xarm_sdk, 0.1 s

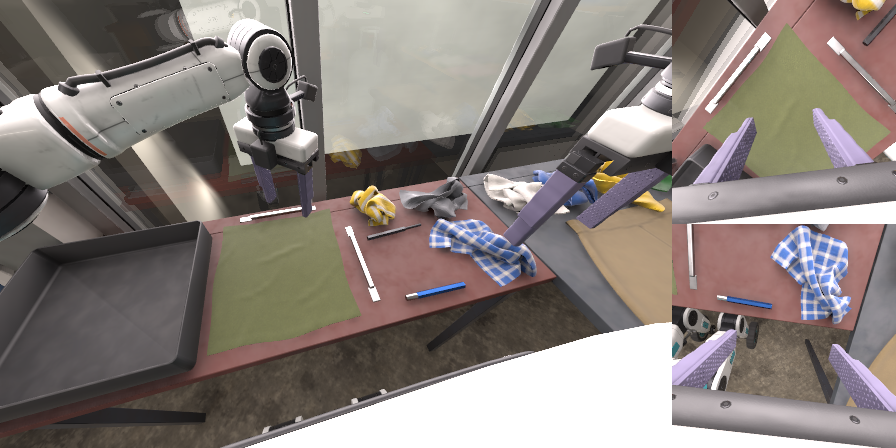R 277 -390 1024, 0 0 -100, 0 -100 0, 128. L 509 -7 949, 7 2 -100, -63 -77 -6, 79. Base. Head -14 49. Camera 146 -19 1277, 64 -16 -75, -25 -97 0
right.set_servo_cartesian([276.9, -389.9, 1023.5, -180.0, 0.0, 0.0])
right.set_gripper_position(850)
left.set_servo_cartesian([508.6, -6.7, 949.1, -176.4, -2.4, -39.6])
left.set_gripper_position(523)
base.move(0.0, 0.0, 0.0)
head.move(-14.2, 48.7)

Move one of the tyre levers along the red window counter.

right.set_servo_cartesian([276.9, -390.0, 1023.5, -180.0, 0.0, 0.0])
left.set_servo_cartesian([517.9, -1.8, 945.1, -175.7, -2.6, -47.2])
left.set_gripper_position(470)
